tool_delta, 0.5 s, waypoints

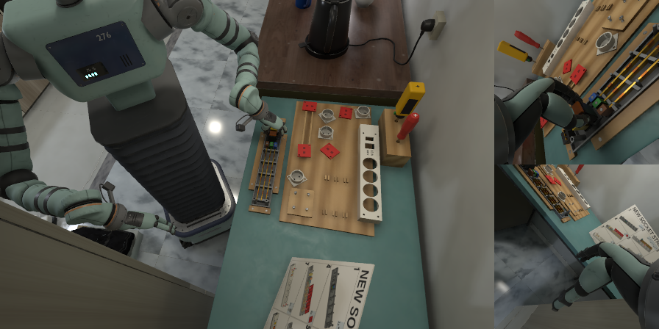R -322 710 225, 0 100 0, 99 0 -10, 81, tips 13 -10 103, 18 89 104, 3 90 105. L 18 761 562, -6 99 13, -98 -8 19, 23, tips 13 -22 104, 17 -57 105, 4 -57 105. Base. Camera 819, -8 86 50, 100 9 0

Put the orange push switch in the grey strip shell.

R500500500t500500500 L500499506503500503485t502481494i500513496m500507498 B500500500
